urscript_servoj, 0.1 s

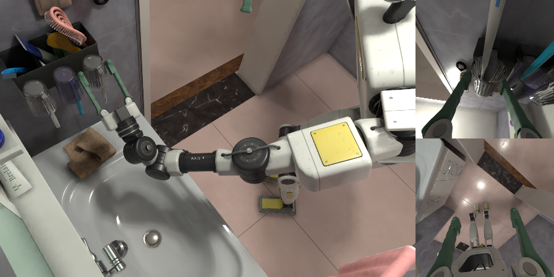R joints 169 14 -112 92 -84 51 160, 507 -137 425, -7 0 -100, 0 -100 0, 124. L joints 96 17 -91 23 61 34 -68, 894 213 358, 60 -61 51, 72 70 0, 66. Torso joints 428. Camera 624 784 1138, -7 -48 -88, -98 -12 14
servoj([2.9562, 0.2503, -1.9543, 1.6108, -1.4657, 0.8986, 2.7957]) # right
rq_move(0) # right
servoj([1.6724, 0.2919, -1.5950, 0.4031, 1.0658, 0.5890, -1.1925]) # left
rq_move(119) # left
set_torso([0.428])

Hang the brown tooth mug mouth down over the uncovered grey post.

servoj([2.9564, 0.2509, -1.9538, 1.6121, -1.4658, 0.8983, 2.7963]) # right
servoj([1.7113, 0.4134, -1.7680, 0.5923, 1.1280, 0.4260, -1.1795]) # left
